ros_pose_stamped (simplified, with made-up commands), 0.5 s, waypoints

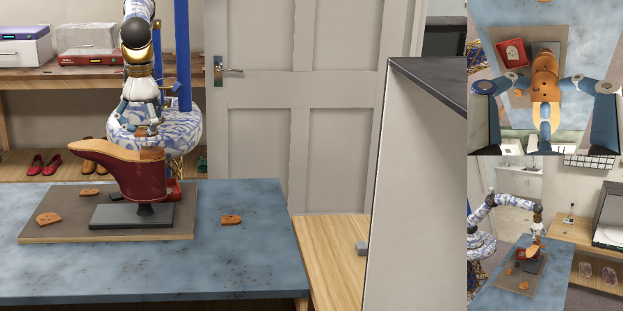R 605 68 268, -2 2 -100, 84 -54 -3, 46, tips 0 -33 135, 27 16 133, -25 15 132. Base. Camera 1903 213 721, -93 6 -37, 6 100 0
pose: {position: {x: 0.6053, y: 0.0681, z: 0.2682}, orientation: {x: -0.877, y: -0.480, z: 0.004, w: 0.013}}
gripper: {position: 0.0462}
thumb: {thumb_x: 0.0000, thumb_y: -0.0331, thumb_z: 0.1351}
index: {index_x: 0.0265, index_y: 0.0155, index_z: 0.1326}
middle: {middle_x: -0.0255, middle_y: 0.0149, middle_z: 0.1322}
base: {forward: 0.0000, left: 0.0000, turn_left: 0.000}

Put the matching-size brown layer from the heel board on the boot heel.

pose: {position: {x: 0.6062, y: 0.0791, z: 0.2458}, orientation: {x: -0.881, y: -0.473, z: 0.008, w: 0.023}}
gripper: {position: 0.0315}
thumb: {thumb_x: 0.0000, thumb_y: -0.0281, thumb_z: 0.1341}
index: {index_x: 0.0185, index_y: 0.0095, index_z: 0.1286}
middle: {middle_x: -0.0177, middle_y: 0.0118, middle_z: 0.1289}
base: {forward: 0.0000, left: 0.0001, turn_left: 0.000}
